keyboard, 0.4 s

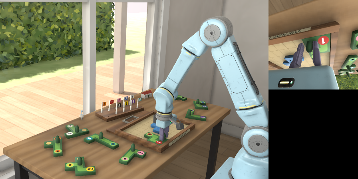R 149 586 1145, 1 100 0, -61 0 -79, 26. Base. Camera 1407, 2 31 95, 100 -5 0

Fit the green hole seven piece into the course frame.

> a19 r48 s14
